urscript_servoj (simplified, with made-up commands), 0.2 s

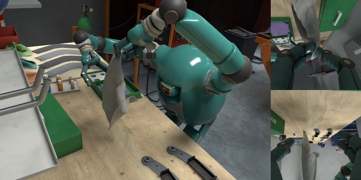R joints 95 72 -38 99 -55 71 53, 522 -95 158, 3 79 -61, -100 4 0, 89, tips 0 -54 145, 12 53 146, -12 53 147. L joints 151 67 -81 63 -44 86 37, 571 124 373, 23 -65 -72, 96 4 28, 0, tips 0 6 143, 12 -8 146, -12 -7 145. Torso joints 374. Base. Camera 978 697 654, -56 -66 -51, -79 61 7
right: servoj([1.6580, 1.2613, -0.6674, 1.7229, -0.9590, 1.2454, 0.9261])
right: rq_move(75)
right: set_thumb([0.000, -0.054, 0.145])
right: set_index([0.012, 0.053, 0.146])
right: set_middle([-0.012, 0.053, 0.147])
left: servoj([2.6288, 1.1741, -1.4164, 1.0944, -0.7694, 1.5062, 0.6480])
left: rq_move(255)
left: set_thumb([0.000, 0.006, 0.143])
left: set_index([0.012, -0.008, 0.146])
left: set_middle([-0.012, -0.007, 0.145])
set_torso([0.374])
set_base([0.000, 0.000, 0.0000])

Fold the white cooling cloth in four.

right: servoj([1.6068, 1.2675, -0.6349, 1.7188, -0.9211, 1.2184, 0.8746])
right: rq_move(73)
left: servoj([2.6211, 1.1763, -1.3801, 1.1093, -0.7146, 1.4885, 0.6711])
left: set_thumb([0.000, -0.001, 0.140])
left: set_index([0.012, -0.001, 0.142])
left: set_middle([-0.012, -0.003, 0.143])
